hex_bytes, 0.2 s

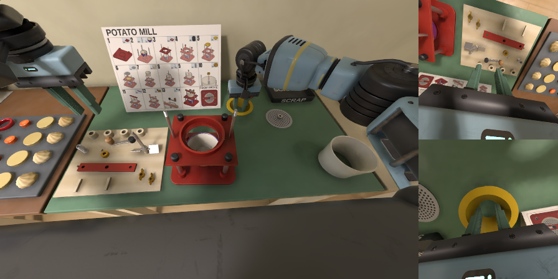R 129 422 444, 1 100 0, -100 1 -7, 29. L -285 230 239, 1 100 -1, -100 1 -6, 31. Base. Head -4 56. Camera 453, 0 83 55, 100 0 0

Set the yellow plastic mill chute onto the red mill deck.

87E86960C800800800B8A800800800800800800B8F800800800800800
